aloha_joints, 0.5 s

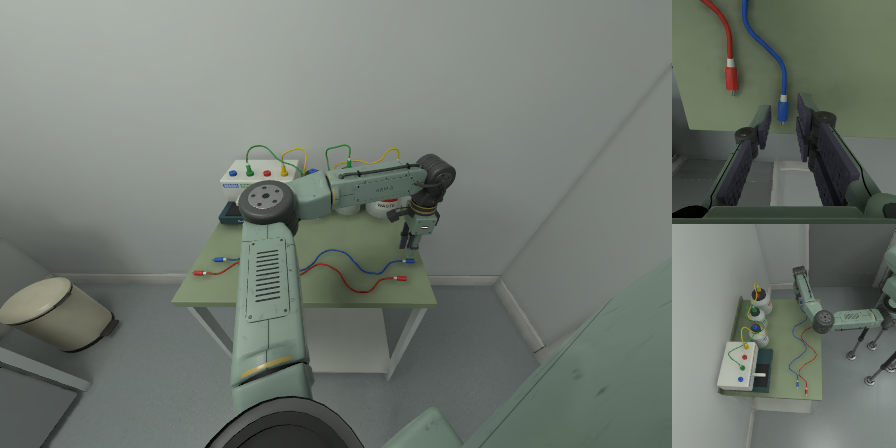R joints 11 100 88 94 -100 -92 13, 512 -455 65, 0 1 -100, 89 -46 0, 26. Torso joints 619. Base. Head -30 41. Camera 229 -42 556, 65 -38 -66, -50 -87 0
[0.184, 1.740, 1.542, 1.637, -1.741, -1.597, 0.228, 0.22, 0.619, 0.000, 0.000, 0.000, -0.523, 0.720]

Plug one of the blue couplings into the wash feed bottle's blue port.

[0.181, 1.730, 1.547, 1.642, -1.729, -1.588, 0.227, 0.22, 0.619, 0.000, 0.000, 0.000, -0.523, 0.720]
